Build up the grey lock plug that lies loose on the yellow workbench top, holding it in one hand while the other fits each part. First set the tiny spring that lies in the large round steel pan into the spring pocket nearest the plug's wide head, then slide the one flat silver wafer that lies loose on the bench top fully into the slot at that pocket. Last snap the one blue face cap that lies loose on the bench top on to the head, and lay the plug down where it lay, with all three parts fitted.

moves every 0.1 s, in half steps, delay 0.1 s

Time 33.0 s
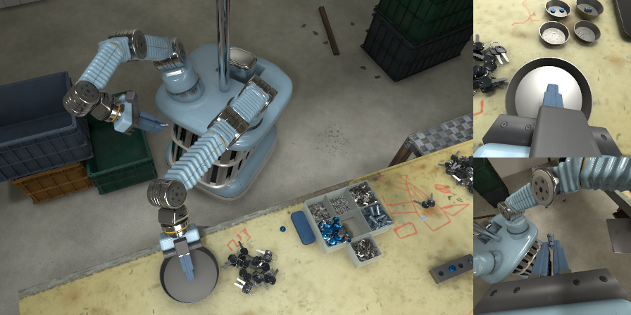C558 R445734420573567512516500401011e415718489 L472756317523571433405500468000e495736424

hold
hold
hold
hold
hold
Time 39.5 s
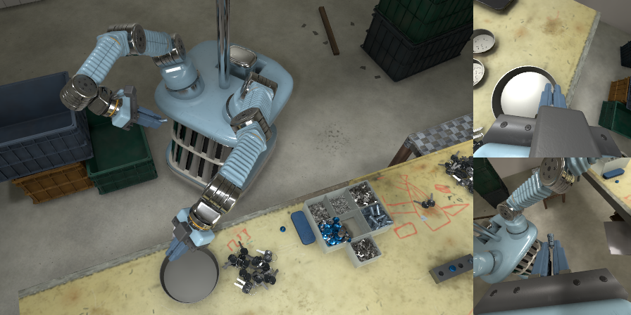C558 R445728420573567512516499401011e416713489 L461743327447575462441500581013e513731420

L511506489498462500527
L515506487498460500500e519476515
L513506487498460500500
L515506487498458500500
L513506489498458500500
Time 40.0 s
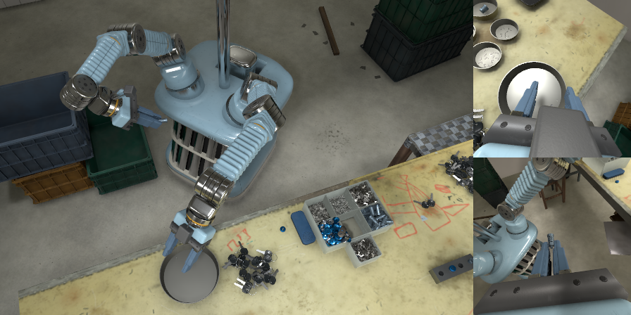C558 R445728420573567512516499401011e416713489 L464745324460575447420500560055e521723425

L515504489498458500500
L515506489498458500500
L517506489498458500500
L515508489498458500500
L517506491498458500500
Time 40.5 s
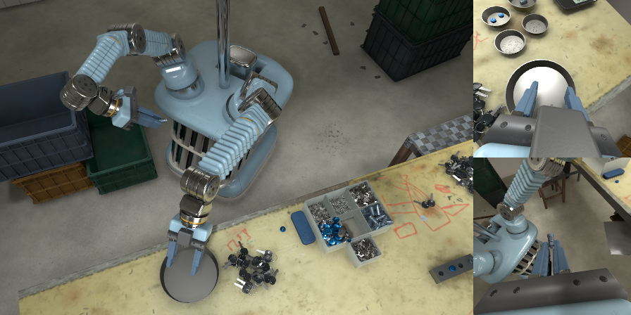C558 R445728420573567512516499401011e416713489 L468748320481574435404501529055e517720427

L515506491498460500500
L515506491498462500500
L510512493498470500500
L508514497498478500500
L504518502
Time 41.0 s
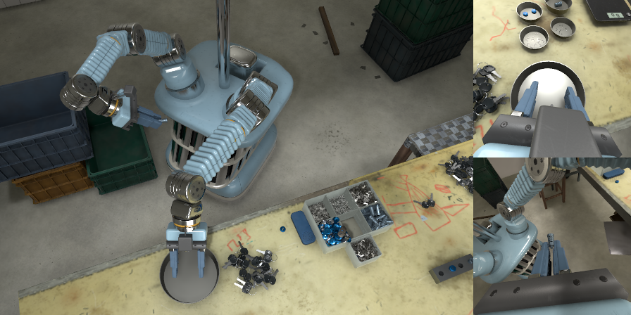C558 R445728420573567512516499401011e416713489 L471751317502573432400500498055e508722427

L502520502500496500500
L500516504
L500510504500502500500
L497502510502506500500
L495500512502510500500
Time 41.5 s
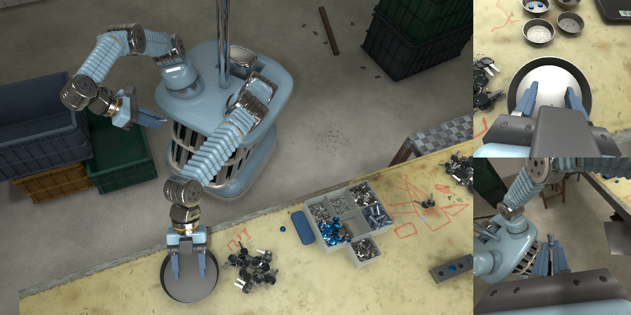C558 R445728420573567512516499401011e416712489 L472755317505573432400500493055e509722427

L495498516502514500500
L493498518504516500500
L493498520504516500500
L493498518504516500500
L495498514502512500500
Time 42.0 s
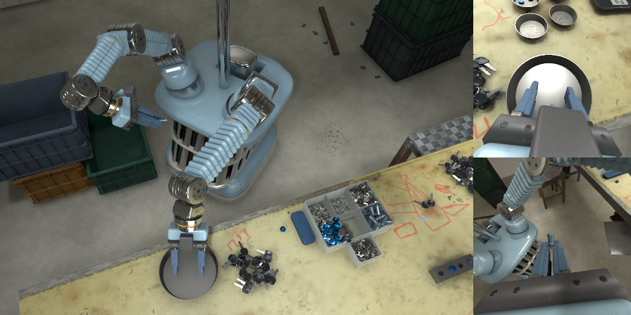C558 R445728420573567512516499401011e416713489 L471756321498574433400500504055e513719429

L497498510502508500500
hold
hold
hold
L500498506500504500500
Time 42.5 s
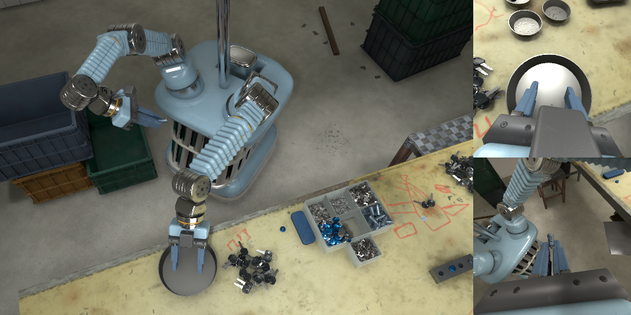C558 R445728420573567512516499401011e416713489 L470756322493575434400500510055e515717430

L499498508500510500500
L499498514502516500500
L499498518502522498500
L500498524504528498500
L500500524502530498500
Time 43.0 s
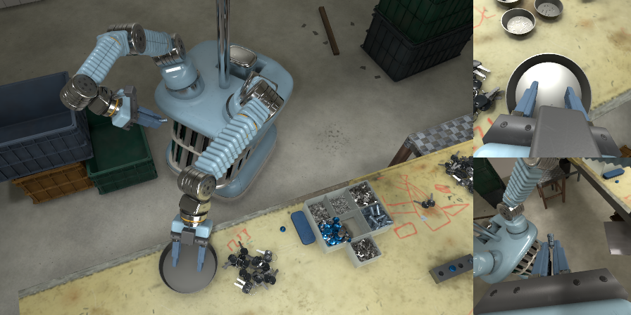C558 R445728420573567512516499401011e416713489 L470756325486576436402501522055e519716431

L500500524502530500500
L500500524502530500500
L502500524504532498500e534508496
L503500522504532498500
L507500522504534498500
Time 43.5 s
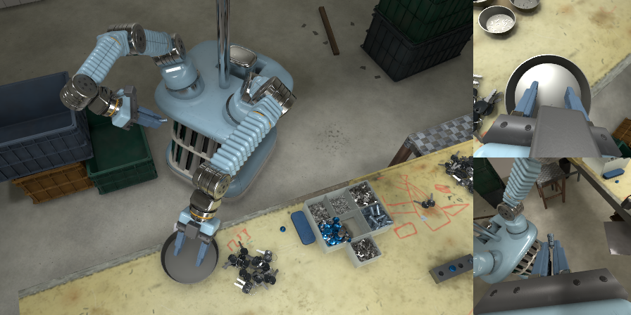C558 R445728420573567512516499401011e416713489 L470756330471577443411500546055e527714433

L509500519502534498500
L511500519502536498500
L511500517502536496500
L513500517502536496500
L511500517502534496500
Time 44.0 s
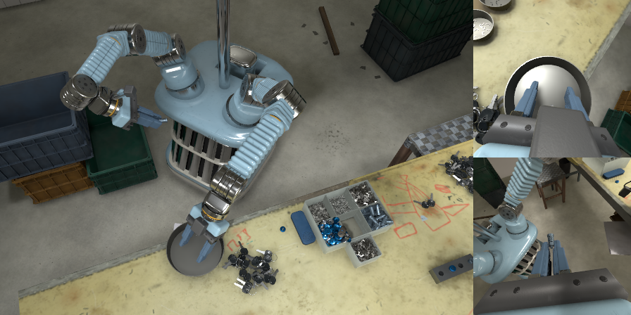C558 R445728420573567512516499401011e416713489 L472756334457578455428501569055e535717432

L513500517502530498500
L509500513502526498500
L507496510502516498500
L502492506502508496500
L500484504502502496500
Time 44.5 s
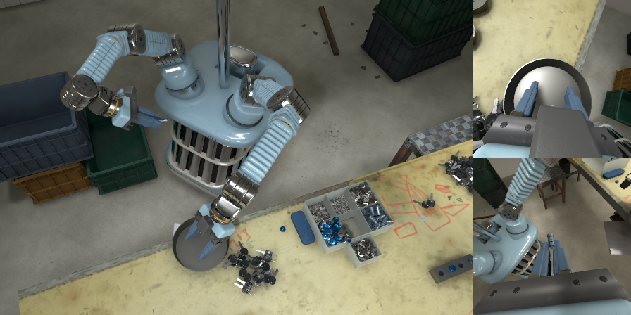C558 R445728420573567512516499401011e416713489 L474756337450580466443500582055e538720429

L500480502502500496500
L500480502502500496500
L500486502
L498490502502500498500
hold
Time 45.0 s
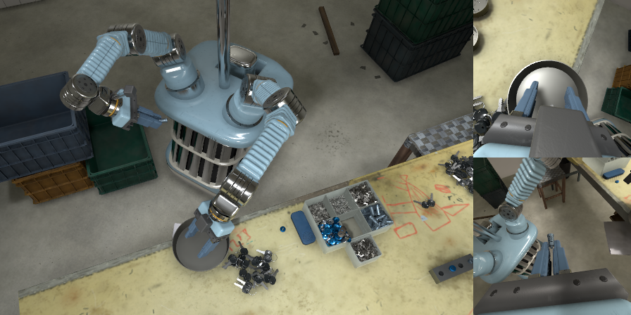C558 R445728420573567512516499401011e416713489 L474753337452582467444501583055e535721428

hold
hold
L498496506502496498460
L499498510506492494460
L495500516511484487460
L493500522517478481468
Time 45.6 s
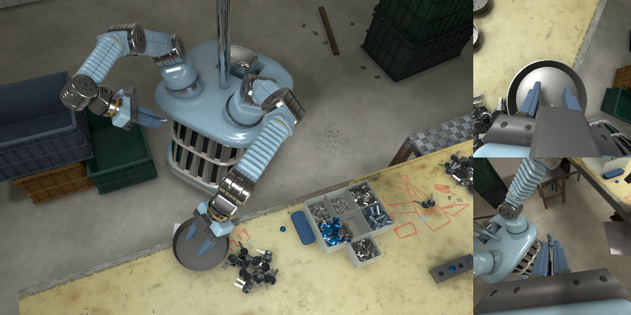C558 R445728420573567512516499401011e416713489 L474753338455583468442500581038e533720428

L494500526519474479500
L494502530521472477500
L496504530523472477500
L494504530523472479500
L496504528523472481500
